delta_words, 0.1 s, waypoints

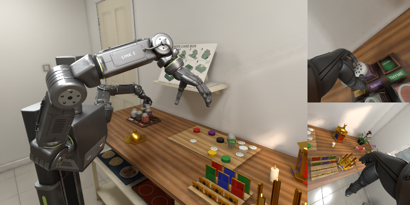R 114 192 625, 0 100 0, 97 0 -23, 81, tips 13 -10 103, 18 89 104, 3 90 105, -11 90 102, -24 88 86. L -78 519 1611, 0 100 -1, -70 -1 -72, 23, tips 13 -15 90, 14 -63 91, 5 -37 56, -9 -35 50, -18 -34 45. Base. Camera 1491, -1 29 96, 100 5 0

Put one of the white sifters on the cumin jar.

R near 1 tipaway 0 L left 34 down 6 away 65 ccw 9 close 15t500497499i500503499m500500500r500501501l500500500 B500500500
